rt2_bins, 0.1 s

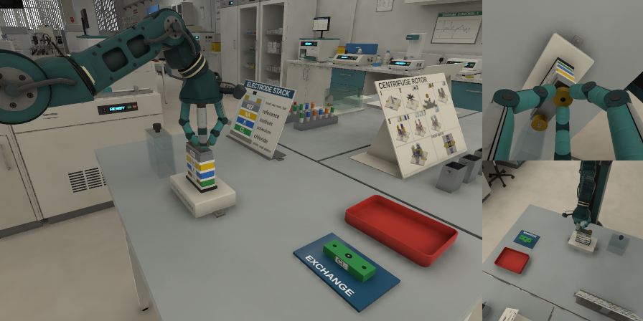R 558 152 165, 0 0 -100, -99 -13 0, 20, tips 0 -18 152, 16 9 151, -16 9 151. Base. Camera 343 -419 385, 44 80 -41, 88 -48 0

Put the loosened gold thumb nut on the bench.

0 128 128 128 128 128 128 246 128 126 129 130 129 129 127 129 129 128 128 128
